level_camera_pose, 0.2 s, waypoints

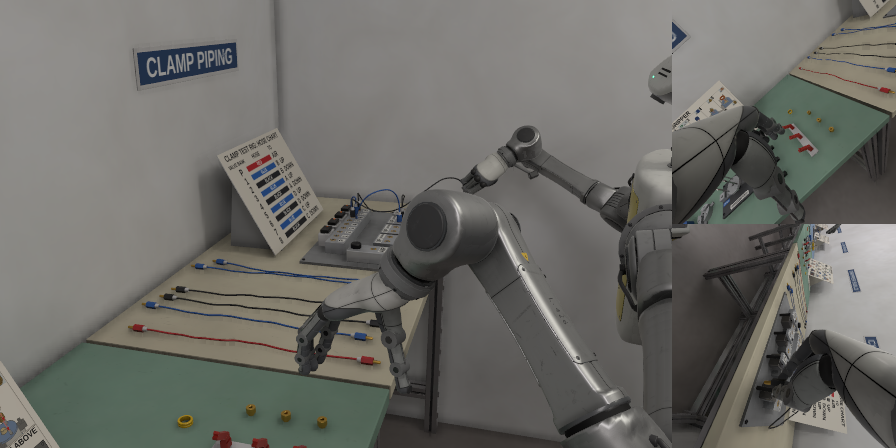R 370 508 1760, -58 71 41, -59 -1 -81, 0, tips 17 39 134, 17 62 135, 7 49 68, -11 47 60. L 25 417 679, 0 100 0, 89 0 -45, 104, tips 9 10 133, 25 -112 135, 7 -113 135, -11 -113 131. Base. Camera 1469, 0 32 95, 100 1 0
R592627690442571541441499419000t500500500i500500500m500500500r500500500 L506604420500600500589500455104t500500500i500500500m500500500r500500500 B500500500

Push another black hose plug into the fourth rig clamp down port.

R586620698442570540442499419000t504535483i508465480m500499501r500499500
